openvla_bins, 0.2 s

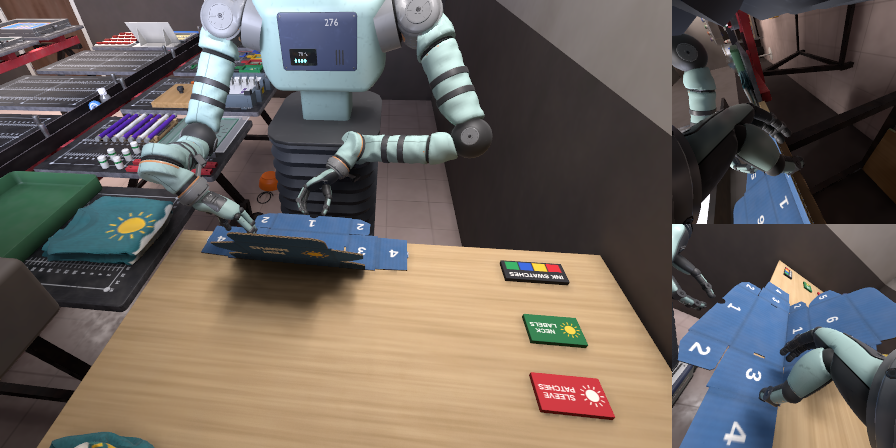R -211 14 780, 14 64 76, 90 23 -37, 53, tips 13 7 104, 17 73 105, 3 72 105. L -56 -31 926, -7 97 -24, 99 4 -12, 32, tips 13 -17 104, 18 -61 106, 4 -61 105. Base. Camera 562, -3 -76 -64

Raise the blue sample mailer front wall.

154 133 125 107 110 123 128 128 138 128 128 123 128 128 125 128 128 128 128 128 128 128 102 128 128 128 128 128 128 128 128 128 128 128 128
